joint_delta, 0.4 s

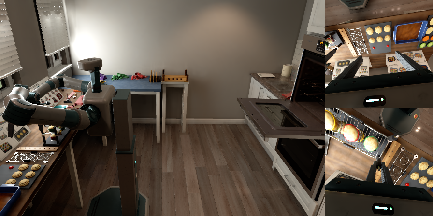R joints 96 28 -95 111 94 -86 65, 541 -82 161, 0 0 -100, -30 95 1, 17. L joints 146 55 -120 132 -74 77 -110, 479 272 356, 33 -1 -94, 1 100 -1, 126. Torso joints 747. Base. Camera -367 1487 1057, -1 -91 -42, -100 1 1

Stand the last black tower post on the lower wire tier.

R492500496500490505501483 B500500500
